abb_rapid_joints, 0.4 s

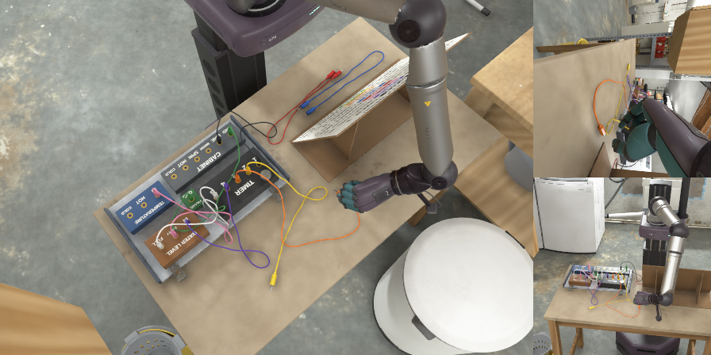R joints -20 90 -20 60 -16 79 87, 461 -55 38, -74 -12 -66, 13 -99 4, 10, tips 15 29 124, 15 65 125, 6 43 74, -10 40 66, -22 39 60. Torso joints 863. Base. Camera 698 -431 1149, -33 20 -92, 63 78 -5
MoveAbsJ [-19.7,89.8,-19.8,60.2,-16.4,79.0,87.4], vmax, fine, tool0;
g_MoveTo 10.2;
Set_thumb [14.8,29.0,124.3];
Set_index [15.5,65.1,125.2];
Set_middle [6.2,43.3,74.2];
Set_ring [-9.6,40.1,66.1];
Set_little [-21.5,39.0,59.5];
Set_torso [863.1];
Set_base [0.0,0.0,0.0];

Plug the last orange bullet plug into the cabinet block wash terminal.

MoveAbsJ [-18.4,98.3,-19.7,48.5,-17.0,87.4,84.7], vmax, fine, tool0;
g_MoveTo 10.9;
Set_thumb [14.3,28.0,124.9];
Set_index [14.8,65.6,125.6];
Set_middle [6.2,43.2,74.2];
Set_ring [-10.0,40.1,66.7];
Set_little [-21.0,38.9,59.2];
Set_base [-0.1,0.0,0.0];
